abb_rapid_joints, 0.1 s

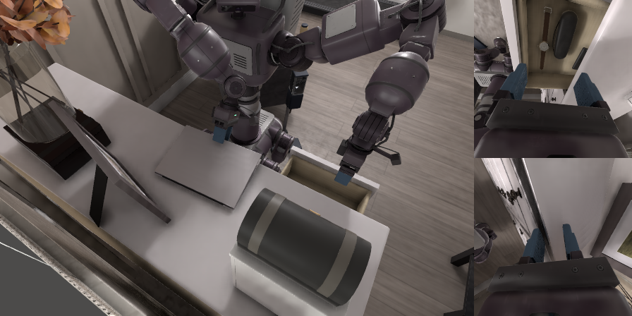R joints 138 15 -108 108 -97 57 31, 471 164 1115, 57 5 -82, 81 7 58, 34. L joints 47 129 -61 119 114 -57 -85, 383 562 1121, 12 0 -99, 99 0 12, 83. Torso joints 248. Camera 941 524 1829, -49 -31 -82, -53 85 -1
T_ROB_R: MoveAbsJ [138.5,14.6,-108.1,108.0,-97.3,56.5,30.7], vmax, fine, tool0;
T_ROB_R: g_MoveTo 34.1;
T_ROB_L: MoveAbsJ [46.8,129.1,-61.1,119.2,114.1,-56.7,-85.1], vmax, fine, tool0;
T_ROB_L: g_MoveTo 83.1;
Set_torso [248.1];

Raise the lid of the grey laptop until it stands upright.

T_ROB_R: MoveAbsJ [138.8,13.8,-108.6,108.2,-99.1,56.9,33.2], vmax, fine, tool0;
T_ROB_L: MoveAbsJ [46.8,129.2,-61.2,119.2,114.2,-56.7,-85.2], vmax, fine, tool0;
